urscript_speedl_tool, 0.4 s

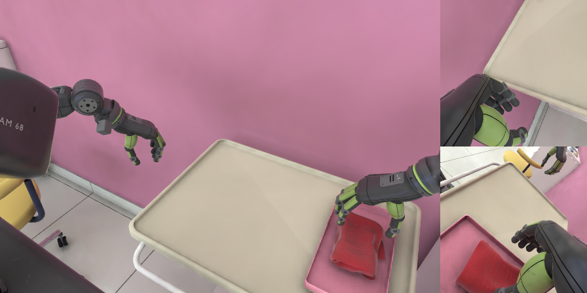R 303 499 422, 1 100 1, -92 1 40, 77, tips 15 1 124, 21 94 126, 4 93 125, -13 93 121, -28 94 107. L -192 518 660, 0 100 0, -92 0 -39, 34, tips 15 -22 125, 21 -71 125, 4 -71 125, -12 -72 122, -28 -74 109. Base. Camera 1381, 1 58 81, 100 -1 0

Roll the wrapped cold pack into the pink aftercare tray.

speedl(in_tool([0.116, 0.002, -0.105, 0.00, 0.01, 0.15]), a=5) # right
rq_move(49) # right
set_thumb([0.000, 0.000, 0.000]) # right
set_index([0.000, 0.000, 0.000]) # right
set_middle([0.000, 0.000, 0.000]) # right
set_ring([0.000, 0.000, 0.000]) # right
set_little([0.000, 0.000, 0.000]) # right
speedl(in_tool([0.001, 0.000, -0.001, 0.00, 0.00, 0.00]), a=5) # left
rq_move(164) # left
set_thumb([0.000, 0.000, 0.000]) # left
set_index([0.000, 0.000, 0.000]) # left
set_middle([0.000, 0.000, 0.000]) # left
set_ring([0.000, 0.000, 0.000]) # left
set_little([0.000, 0.000, 0.000]) # left
set_base([0.000, 0.000, 0.000])
